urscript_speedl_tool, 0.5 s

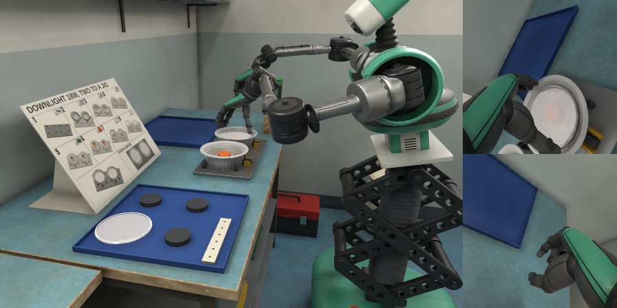R 54 328 1536, -1 100 1, -91 -1 41, 18, tips 15 23 124, 15 70 126, 6 44 75, -10 40 66, -21 39 59. L 18 371 1220, -10 99 -11, 73 0 -68, 96, tips 15 18 120, 21 -111 122, 4 -111 123, -13 -111 119, -28 -106 101. Base. Camera 1229, 0 36 93, 100 0 0

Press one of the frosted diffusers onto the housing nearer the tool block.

speedl(in_tool([0.000, 0.000, 0.000, 0.00, 0.00, 0.00]), a=5) # right
rq_move(207) # right
set_thumb([0.000, 0.000, 0.000]) # right
set_index([0.000, 0.000, 0.000]) # right
set_middle([0.000, 0.000, 0.000]) # right
set_ring([0.000, 0.000, 0.000]) # right
set_little([0.000, 0.000, 0.000]) # right
speedl(in_tool([0.000, 0.000, 0.009, -0.02, 0.25, 0.00]), a=5) # left
rq_move(36) # left
set_thumb([0.000, -0.026, 0.005]) # left
set_index([-0.001, 0.027, 0.003]) # left
set_middle([0.000, 0.025, 0.000]) # left
set_ring([0.000, 0.024, 0.001]) # left
set_little([0.000, 0.013, 0.006]) # left
set_base([0.000, 0.000, 0.000])
